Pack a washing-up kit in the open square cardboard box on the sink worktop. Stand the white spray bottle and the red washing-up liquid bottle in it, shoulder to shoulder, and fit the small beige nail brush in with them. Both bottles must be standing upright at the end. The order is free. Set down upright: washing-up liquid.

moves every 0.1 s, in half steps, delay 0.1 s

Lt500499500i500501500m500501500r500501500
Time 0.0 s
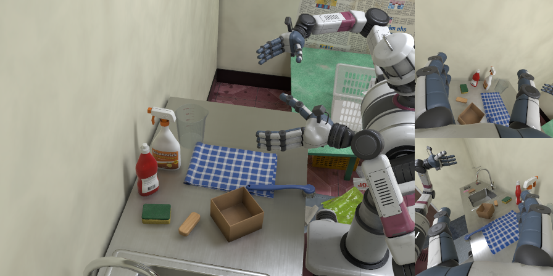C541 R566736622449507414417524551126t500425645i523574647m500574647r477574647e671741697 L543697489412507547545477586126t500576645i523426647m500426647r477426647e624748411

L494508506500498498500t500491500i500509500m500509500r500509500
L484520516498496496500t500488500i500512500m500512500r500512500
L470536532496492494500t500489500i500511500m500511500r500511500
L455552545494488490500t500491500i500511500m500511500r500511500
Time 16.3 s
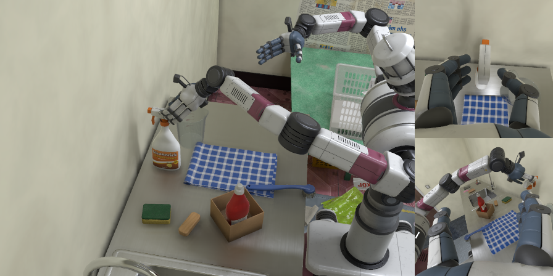C541 R566736622449507414417524551126t500425645i523574647m500574647r477574647e671741697 L470765581428568514519500598049t500535645i523468647m500468647r477468647e567733516

L480518504t500495500i500505500m500505500r500506500
L488512502t500495500i500505500m500505500r500506500
Lt500495500i500505500m500505500r500506500
Lt500495500i500505500m500505500r500506500
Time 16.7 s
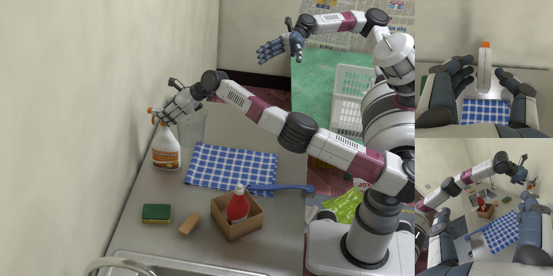C541 R566736622449507414417524551126t500425645i523574647m500574647r477574647e671741697 L466768582428568514519500598038t500529645i523474647m500474647r477474647e568738523

Lt500495500i500505500m500505500r500506500
Lt500495500i500505500m500505500r500506500
Lt500495500i500505500m500505500r500506500
Lt500495500i500505500m500505500r500506500
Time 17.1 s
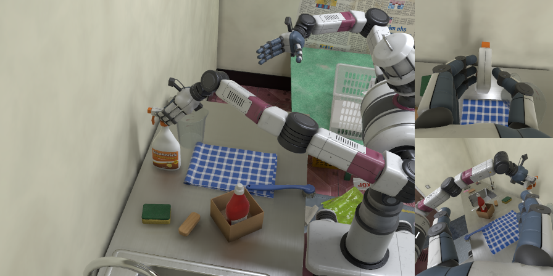C541 R566736622449507414417524551126t500425645i523574647m500574647r477574647e671741697 L466768582428568514519500598027t500524645i523479647m500479647r477481647e568738523

Lt500495500i500505500m500505500r500501500
Lt500498500i500505500m500505500
Li500501500m500501500r500503499
Lt500489496i500505498m500505498r500509497
Lt500480492i500510496m500510496r500513496
Lt500473487i500514494m500514494r500515494
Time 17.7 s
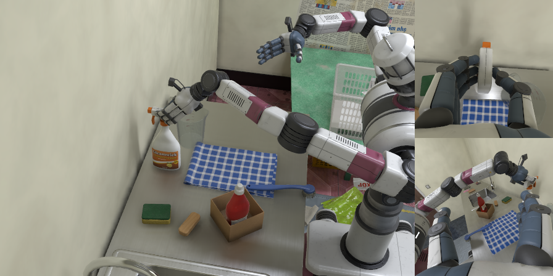C541 R566736622449507414417524551126t500425645i523574647m500574647r477574647e671741697 L466768582428568514519500598019t500521645i523484647m500484647r477484647e568738523

hold
Lm500514495r500515494
L502498500
L504494498t500475488
L506486494
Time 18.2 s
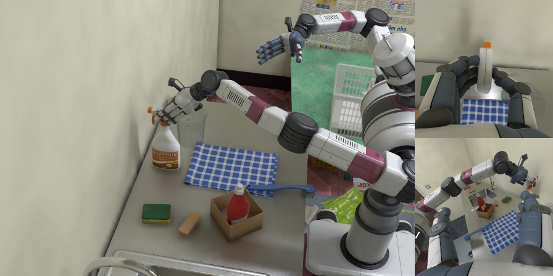C541 R566736622449507414417524551126t500425645i523574647m500574647r477574647e671741697 L466768582428568514519500598018t500520644i523484646m500484646r477484647e568738523

L512474490
L520454484
L530436474
L538418468
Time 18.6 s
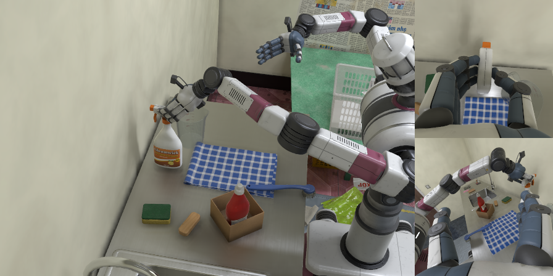C541 R566736622450507414417524551126t500425645i523574647m500574647r477574647e671741697 L469763580428568514519500598018t500520644i523484646m500484647r477484647e568734517

L544408463
L555412453500494500500
L565426443500488500500e515448424
L571450431500482498500e515456422
